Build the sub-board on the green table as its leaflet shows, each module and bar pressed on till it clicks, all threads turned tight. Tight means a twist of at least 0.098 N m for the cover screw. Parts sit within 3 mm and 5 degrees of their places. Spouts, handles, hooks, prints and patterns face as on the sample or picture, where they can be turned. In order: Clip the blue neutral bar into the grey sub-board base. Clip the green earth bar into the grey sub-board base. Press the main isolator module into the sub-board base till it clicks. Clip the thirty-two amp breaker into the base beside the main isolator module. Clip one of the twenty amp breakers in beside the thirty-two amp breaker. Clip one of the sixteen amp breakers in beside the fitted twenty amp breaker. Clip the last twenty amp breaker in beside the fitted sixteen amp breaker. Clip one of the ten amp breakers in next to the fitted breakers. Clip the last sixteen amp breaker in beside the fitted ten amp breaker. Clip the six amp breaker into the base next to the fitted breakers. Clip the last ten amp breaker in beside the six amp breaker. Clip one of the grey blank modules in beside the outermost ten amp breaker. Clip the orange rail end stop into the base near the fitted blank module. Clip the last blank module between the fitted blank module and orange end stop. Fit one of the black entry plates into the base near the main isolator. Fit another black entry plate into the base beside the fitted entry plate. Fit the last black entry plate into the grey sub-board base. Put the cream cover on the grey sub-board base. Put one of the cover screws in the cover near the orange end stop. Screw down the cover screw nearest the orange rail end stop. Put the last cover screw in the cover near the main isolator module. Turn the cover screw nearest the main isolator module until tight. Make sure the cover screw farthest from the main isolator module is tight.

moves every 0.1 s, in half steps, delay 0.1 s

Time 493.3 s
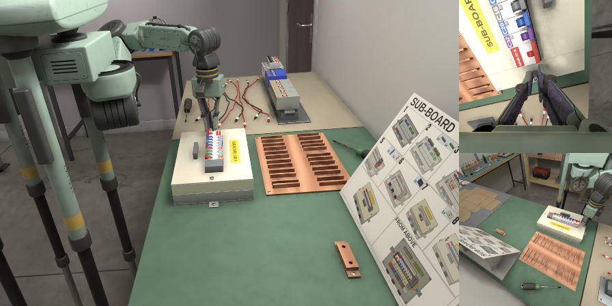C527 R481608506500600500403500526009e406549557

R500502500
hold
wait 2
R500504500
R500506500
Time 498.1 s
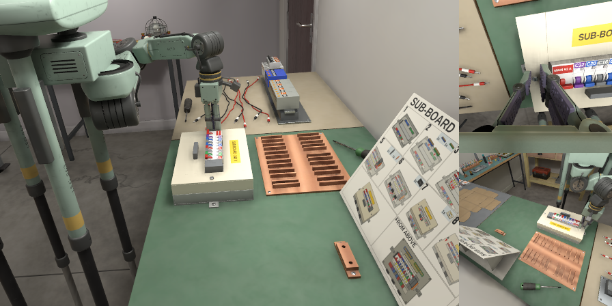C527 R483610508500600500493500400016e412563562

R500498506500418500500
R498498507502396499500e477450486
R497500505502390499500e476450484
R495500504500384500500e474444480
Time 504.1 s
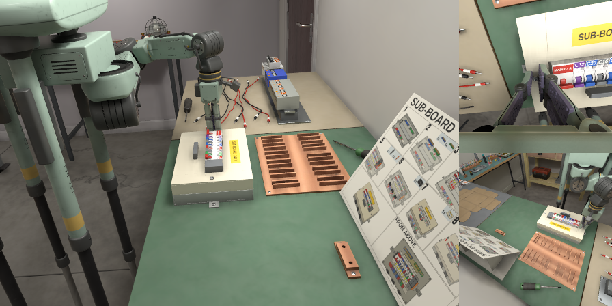C527 R483610508500600500487500401017e412564562

R500500500502496499500
R501500502502482499500e493486498
R500500503500464500500
R498500504500432500500e483468493
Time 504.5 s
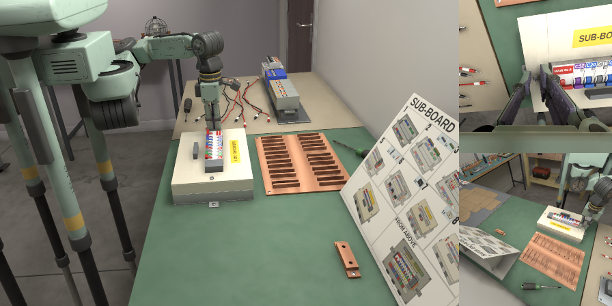C527 R483610508500600501496501400016e411562561

R498500504500406500500e480456489
R498500504500390500500e476446484
R497500505500386500500
R497500505500382500500e476444479
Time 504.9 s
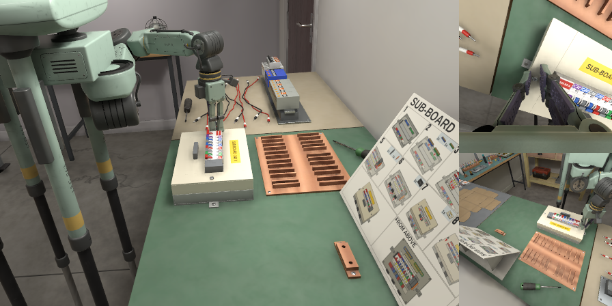C527 R483610509500600500560500420016e407552558

R495498504500384500500e481462485
R494498502500384500500e486480491
R493500501500384500500e493506501
R494500500500386500500e494504500
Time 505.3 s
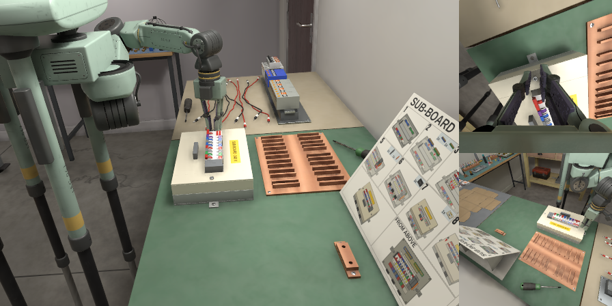C527 R482610510500600500600500491016e404547556

R495500497500384500500e494504500
R495500497501386502500e493488495
R495500497501386502500e497494497
R496500495500386500500e498504501
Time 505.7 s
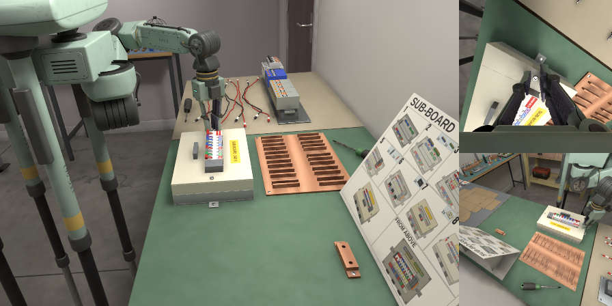C527 R480610509500600500574500567016e403546555

R498500494500384500500e499498498
R498500494500386500500e502498499
R499500493500384500500e507510505
R502500493500382500500e505504503
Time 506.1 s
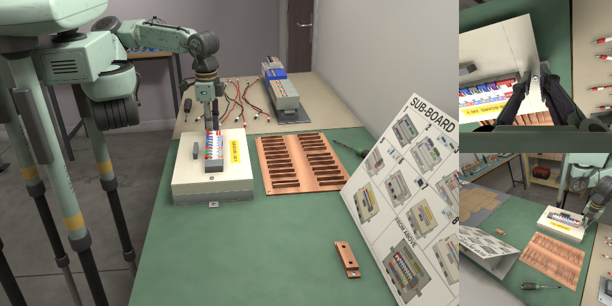C527 R480610508500600500500500600016e403547556

R503502495500388500500e508504503
R502500496500398500500e506496498
R502500496500410500500e508508503
R503500497500434500500e507510505
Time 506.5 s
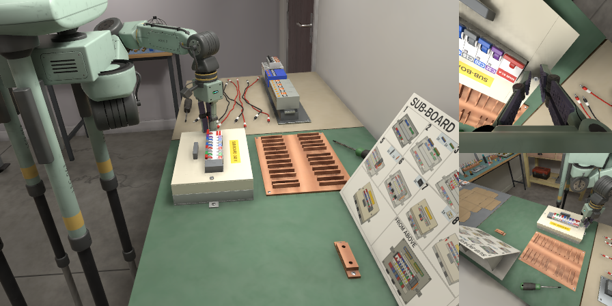C527 R480610507500600500430500572016e404547556

R503500497500460500484
R501500502500482500500
hold
R500500500
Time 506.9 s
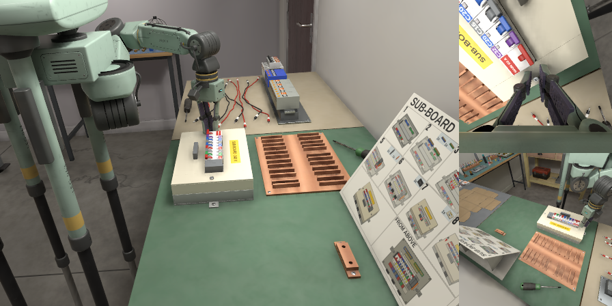C527 R480610507500600500414500551010e405548556

hold
hold
hold
hold
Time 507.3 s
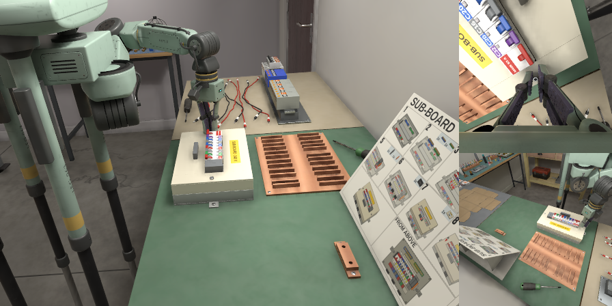C527 R480610507500600500414500551009e405548556

R500500500500502500500
R500500500500516500500
R500500500500538500500
R498500501500568500500
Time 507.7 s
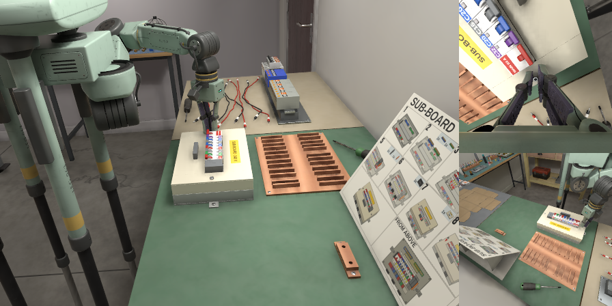C527 R480610507500600500418500557009e405550557

R498500504500594500500e509550516
R498500504498610501500
R500500506498618501500e514558517
R500500506499616498500e512546508
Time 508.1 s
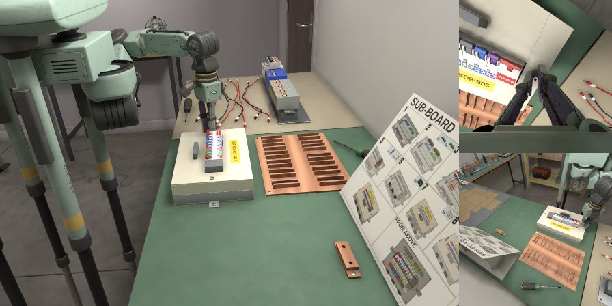C527 R480610507500600500472500596009e408561560

R502500506499616498500e501520504
R502500506499618498500e503512500
R504500505499618498500e502502499
R505500503499618498500e499496498
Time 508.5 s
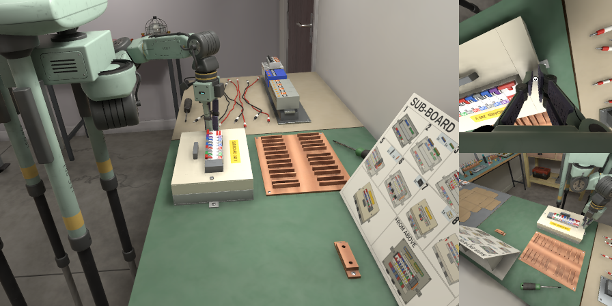C527 R480610509500600500552500585009e408564561

R505500503500618500500e503496500
R507500502500616500500e501494502
R508500501499616498500e506500500
R507500499499616498500e506500500
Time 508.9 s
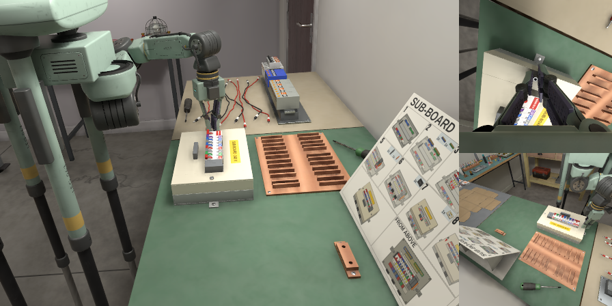C527 R481610510499600500598500518009e409563561

R507500499499616498500e508506501
R507500496499618498500e506500500
R506500495499616498500e508504501
R506500495499616498500e510510502
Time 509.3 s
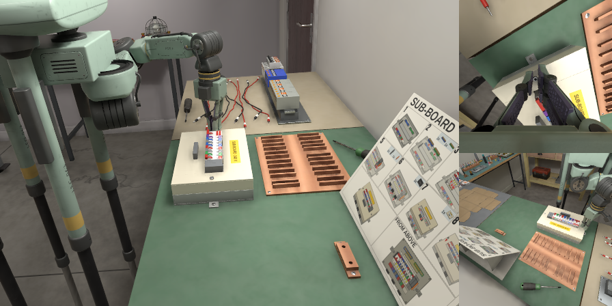C527 R482610509500600501579500439009e410563561

R505500493497614500500e508502501
R503500495498602501500e508506503
R500500494500590500500
R502500496499562498500
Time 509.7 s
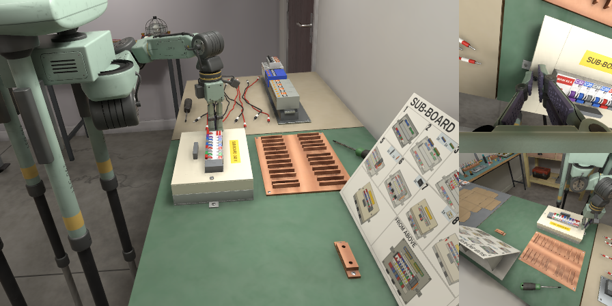C527 R483610508500600500513500401009e413566562

R500500497499540498500e504518502
R502500499499520498500
hold
R502500499500500500500
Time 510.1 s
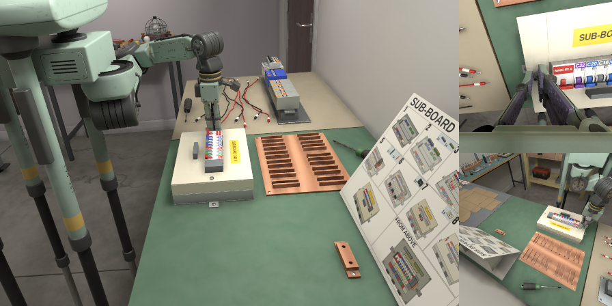C527 R483610508500600500488500401009e413568562

hold
hold
R500500500500500500510
R500500500500500500507
hold
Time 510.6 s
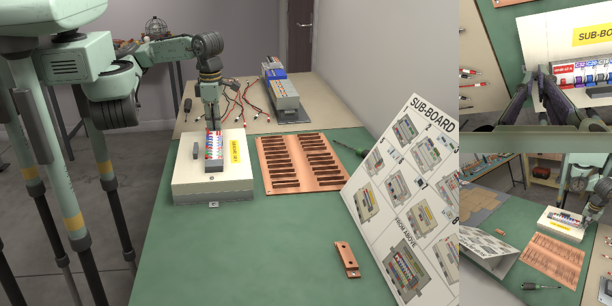C527 R483610508500600500487500401013e413568562

hold
R500500500500496500500
R500500500500482500500e485462495
R500500503500462500500e475442490
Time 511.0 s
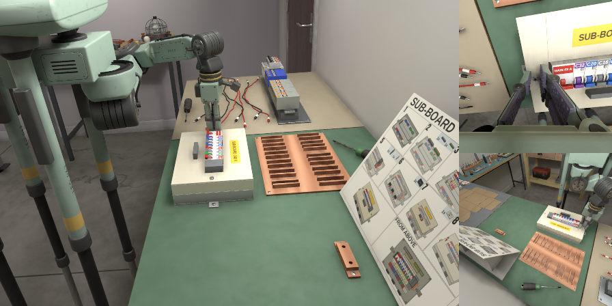C527 R483611508500600500493500400016e413565562

R498498504500432500500
R500500506500406500500e478452487
R500500506500392500500
R497500505500384500500
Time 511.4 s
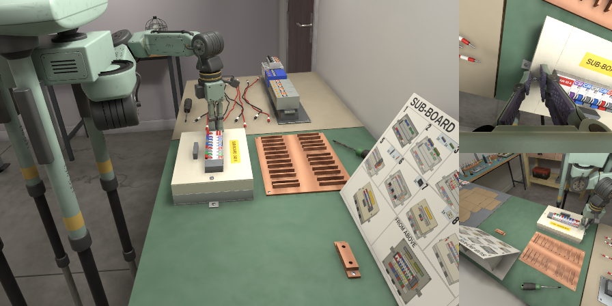C527 R483610509500600500551501414016e408555559

R495500504500384500500
R495500504500384500500
R494500502500384500500
R493500501500382500500e488492495
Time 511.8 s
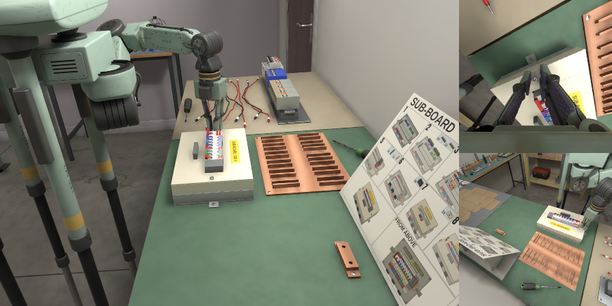C527 R482610509500600500598500479016e404547556

R492500499500382500500e492504499
R493500498500382500500e496508501
R495500497501386502500e498504501
R496500495501384502500e500498500
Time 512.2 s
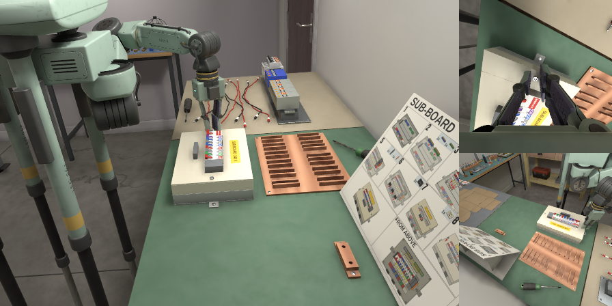C527 R480610509500600500580500560016e403548556

R496500495500386500500e500502500
R498498494500382500500e499496498
R498500494500384500500e500500500
R500500494500382500500e504504502
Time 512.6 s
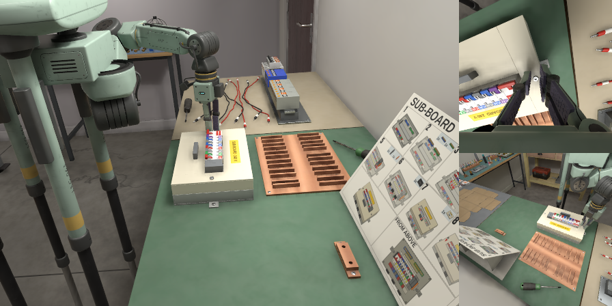C527 R480610508500600500510500599016e403547556

R502500493500384500500e504496499
R503500495500386500500e507500502
R503500495500396500500e506496500
R503500497500414500500e505510506
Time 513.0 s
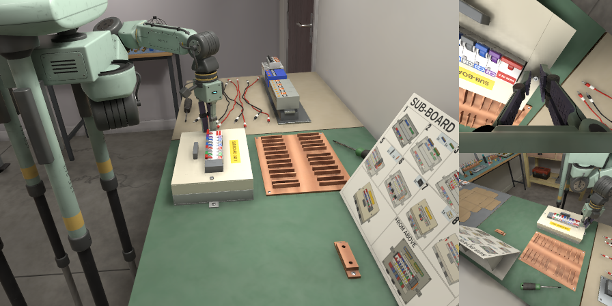C527 R480610507500600500436500577016e404547556

R502502499500436500500e508512503
R502504499500460500500
R502504499500480500500
hold
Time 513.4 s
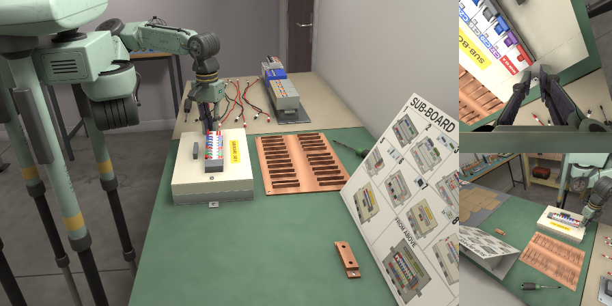C527 R481611507500600500414500551016e405548556

hold
R500500500498500501484
hold
hold
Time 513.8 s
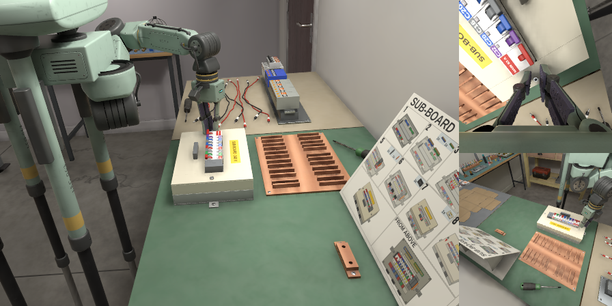C527 R481611507500600500414500551011e405548556

R500500500500504500500
R500500500500518500500
R500500500499538498500
R498500501499568498500e502534511
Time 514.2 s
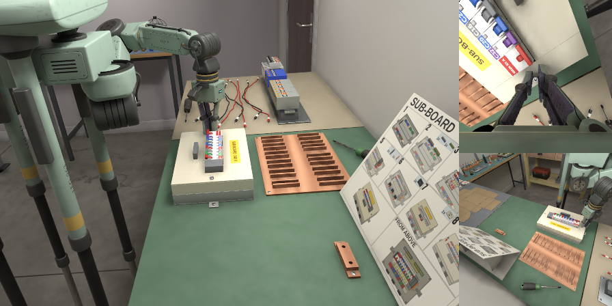C527 R480611507500600500421500561010e406550557

R497500503499594498500
R498500504500610500500
R498500504500614500500e512556516
R500500506499618498500
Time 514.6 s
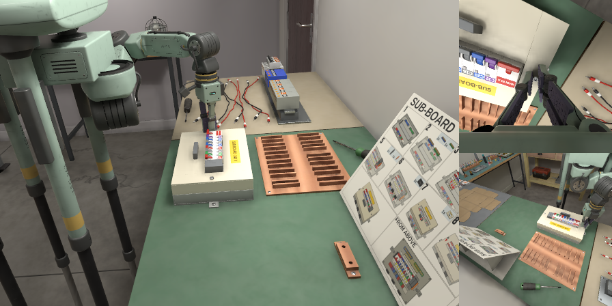C527 R480611508499600500482500598009e408561560

R502500506499618498500e502528506
R502500506499616498500e497506500
R504500505500616500500e497492500
R505500503500616500500e504500502
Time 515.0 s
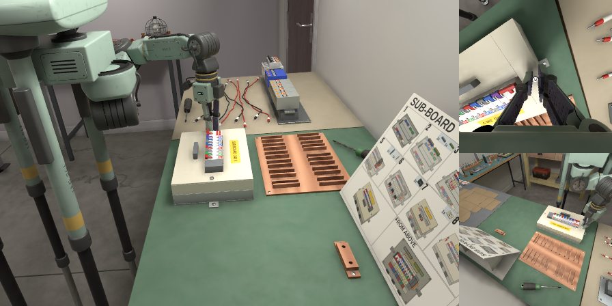C527 R480611509500600500562500579009e408564561

R505500503500616500500e503494500
R507500502499614498500e506504500
R507500502499614498500e504498499
R507500499500614500500e505502503
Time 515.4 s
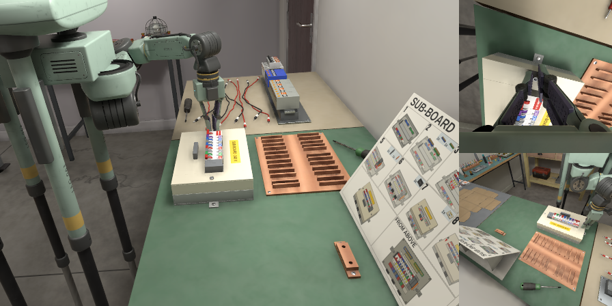C527 R481611510500600500600500508009e409564561

R507500499500618500500e506492500
R507500496499616498500e510508502
R507500496499616498500e508502501
R506500495499616498500e510510502
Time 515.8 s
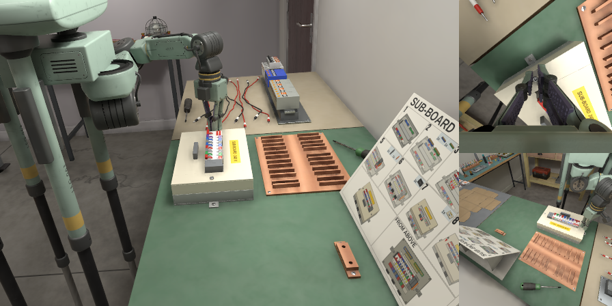C527 R482611509500600501573501431009e411564561

R505500493499616498500e503498500
R503500495499606498500e504500499
R503500495498588501500
R502500496500564500500
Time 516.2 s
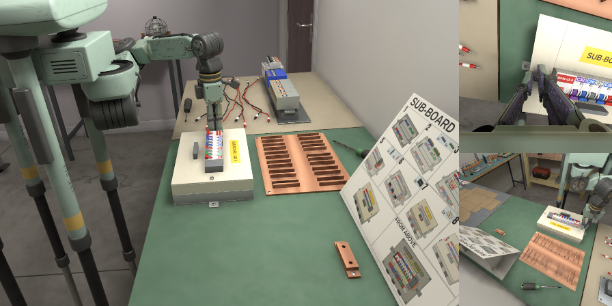C527 R483611508500600501507501400009e412565562

R500500497500542500500e508518503
R502500499499520498500
hold
hold
